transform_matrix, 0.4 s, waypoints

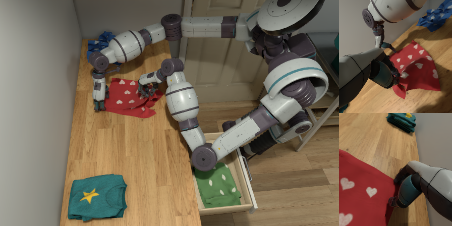R 907 -115 829, -8 -21 -97, 31 92 -23, 56, tips 21 19 153, 30 95 155, 6 96 154. L 665 -85 924, 1 0 -100, -98 21 -1, 0, tips 19 -44 153, 30 -61 155, 6 -62 154. Base. Camera 719 898 2019, -11 -60 -79, -99 11 5
right matrix: -0.946 0.315 -0.078 0.907 0.324 0.921 -0.215 -0.115 0.005 -0.228 -0.974 0.829; gripper: 0.056; thumb: 0.021 0.019 0.153; index: 0.030 0.095 0.155; middle: 0.006 0.096 0.154
left matrix: -0.214 -0.977 0.010 0.665 -0.977 0.214 0.002 -0.085 -0.004 -0.010 -1.000 0.924; gripper: 0.000; thumb: 0.019 -0.044 0.153; index: 0.030 -0.061 0.155; middle: 0.006 -0.062 0.154
base: 0.000 0.000 0.000

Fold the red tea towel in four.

right matrix: -0.946 0.315 -0.082 0.907 0.325 0.917 -0.231 -0.118 0.002 -0.245 -0.970 0.822; gripper: 0.059; thumb: 0.022 0.020 0.153; index: 0.030 0.101 0.155
left matrix: -0.214 -0.977 0.008 0.659 -0.977 0.214 0.002 -0.085 -0.004 -0.007 -1.000 0.928; thumb: 0.022 -0.051 0.152; index: 0.029 -0.057 0.153; middle: 0.006 -0.061 0.154
